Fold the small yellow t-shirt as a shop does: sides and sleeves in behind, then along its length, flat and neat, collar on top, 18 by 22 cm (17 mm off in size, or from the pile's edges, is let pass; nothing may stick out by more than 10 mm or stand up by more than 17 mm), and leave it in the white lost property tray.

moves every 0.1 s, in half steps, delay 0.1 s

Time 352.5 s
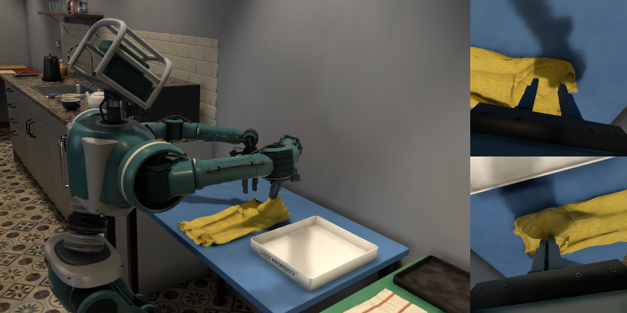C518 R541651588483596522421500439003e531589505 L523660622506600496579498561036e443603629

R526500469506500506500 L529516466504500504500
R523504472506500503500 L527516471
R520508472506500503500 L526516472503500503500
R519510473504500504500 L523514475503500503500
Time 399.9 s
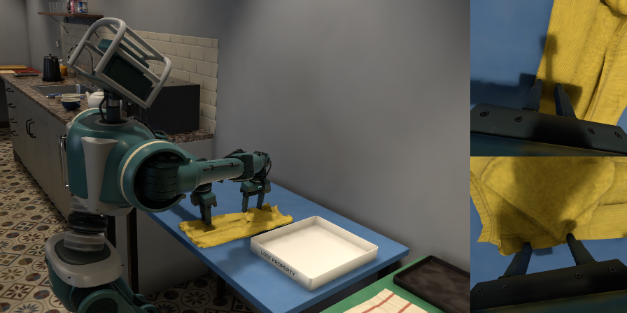C518 R524679617492599509420500440064e507606542 L482677587514598511551502414023e425620638

L479506487
L479506487
L479506487
L479508487
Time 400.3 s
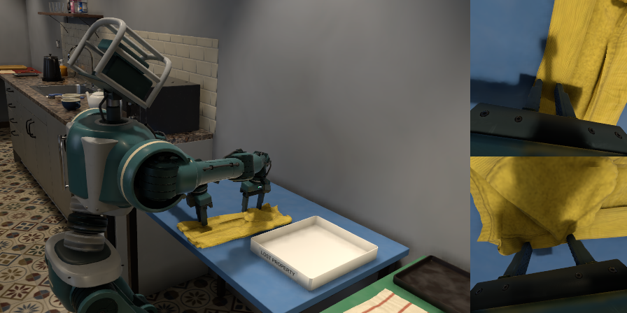C518 R523679617492599509420499440064e507606542 L478677585514598511551502414023e424621639

L479508487
L476506487
L475508486
L478508486
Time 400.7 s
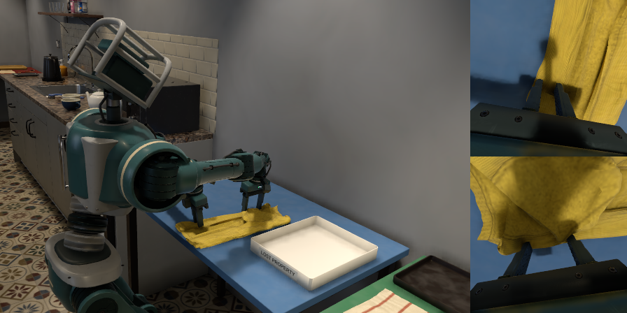C518 R523679617492599509420499440064e507606542 L474677582514598511551502414023e424622639

L478506486
L476508484
L478508486
L476508487
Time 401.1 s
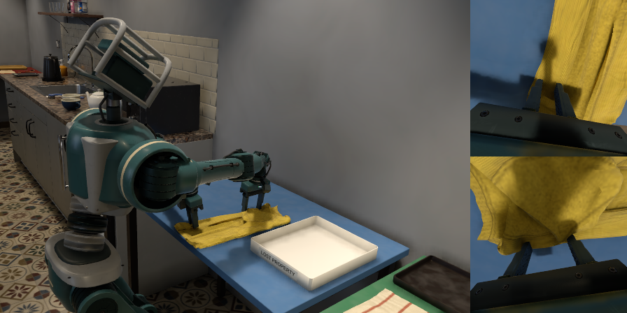C518 R523679617492599509420499440064e507606542 L470677580514598511552502414023e423623638

L476508487
L476506487
L478508486
L478508486
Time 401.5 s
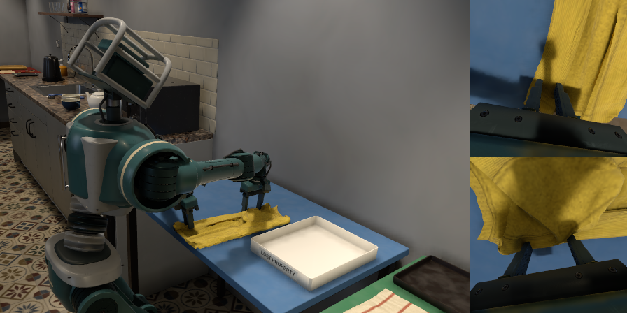C518 R523679617492599509420499440064e507606542 L466677577514598511552502414023e423624638

L478506486
L476506487
L476508487
L478508486
